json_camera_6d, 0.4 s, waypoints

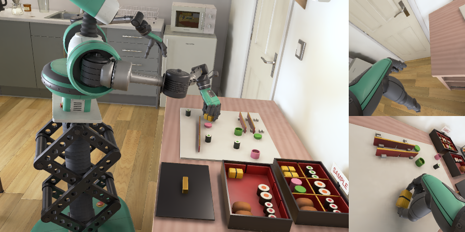R 169 0 1564, -16 85 50, 67 47 -58, 30, tips 15 15 124, 15 75 125, 7 43 71, -10 40 64, -21 39 58. L -103 -331 1795, -7 90 43, -87 16 -46, 96, tips 15 12 123, 21 -106 124, 4 -106 125, -13 -107 122, -28 -104 102. Base. Camera 689, 7 -90 -43
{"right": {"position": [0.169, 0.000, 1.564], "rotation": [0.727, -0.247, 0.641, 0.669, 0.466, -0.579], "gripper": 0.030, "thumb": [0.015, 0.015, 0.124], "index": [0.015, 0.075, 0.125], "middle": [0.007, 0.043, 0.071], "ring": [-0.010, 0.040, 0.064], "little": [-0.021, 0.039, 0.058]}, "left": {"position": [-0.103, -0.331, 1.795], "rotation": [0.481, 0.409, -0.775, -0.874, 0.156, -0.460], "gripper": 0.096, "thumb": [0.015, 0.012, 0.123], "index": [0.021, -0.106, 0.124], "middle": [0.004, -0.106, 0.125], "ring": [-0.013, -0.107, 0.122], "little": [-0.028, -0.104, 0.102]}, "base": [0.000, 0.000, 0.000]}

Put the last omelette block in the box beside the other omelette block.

{"right": {"position": [0.175, -0.026, 1.524], "rotation": [0.702, -0.260, 0.663, 0.694, 0.457, -0.556], "gripper": 0.014, "thumb": [0.015, 0.020, 0.124], "index": [0.016, 0.071, 0.125], "middle": [0.007, 0.043, 0.069], "ring": [-0.010, 0.041, 0.061], "little": [-0.021, 0.040, 0.055]}, "left": {"position": [-0.103, -0.331, 1.794], "rotation": [0.481, 0.409, -0.775, -0.874, 0.156, -0.460], "gripper": 0.096, "thumb": [0.015, 0.012, 0.123], "index": [0.021, -0.106, 0.124], "middle": [0.004, -0.106, 0.125], "ring": [-0.013, -0.107, 0.122], "little": [-0.028, -0.104, 0.102]}, "base": [0.000, 0.000, 0.000]}
